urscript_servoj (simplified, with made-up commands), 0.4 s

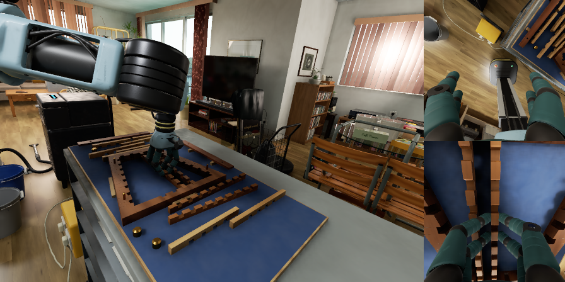R joints 36 83 -55 111 -99 76 59, 378 -386 35, -5 4 -100, -85 53 6, 6, tips 19 -10 131, 19 12 131, -19 11 131, -19 -11 131. L joints 119 47 -93 115 -65 98 -20, 385 144 308, 0 0 -100, 0 -100 0, 112, tips 19 66 131, 19 -66 131, -19 -66 131, -19 66 131. Torso joints 748. Base. Camera -172 -666 372, 91 21 -35, 25 -97 8
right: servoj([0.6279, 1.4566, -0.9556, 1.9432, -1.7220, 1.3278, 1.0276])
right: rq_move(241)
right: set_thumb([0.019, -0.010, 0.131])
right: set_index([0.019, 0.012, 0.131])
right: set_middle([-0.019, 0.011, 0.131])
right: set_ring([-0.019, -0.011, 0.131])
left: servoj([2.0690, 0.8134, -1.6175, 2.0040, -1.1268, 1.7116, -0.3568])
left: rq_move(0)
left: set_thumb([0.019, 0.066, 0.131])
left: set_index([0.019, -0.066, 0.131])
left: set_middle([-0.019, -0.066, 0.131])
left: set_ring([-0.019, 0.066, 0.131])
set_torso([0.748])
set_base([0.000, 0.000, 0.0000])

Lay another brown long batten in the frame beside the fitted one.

right: servoj([0.6282, 1.4574, -0.9549, 1.9457, -1.7209, 1.3281, 1.0291])
right: rq_move(220)
right: set_thumb([0.019, -0.015, 0.131])
right: set_index([0.019, 0.017, 0.131])
right: set_middle([-0.019, 0.016, 0.131])
right: set_ring([-0.019, -0.015, 0.131])
set_base([0.000, 0.000, 0.0003])
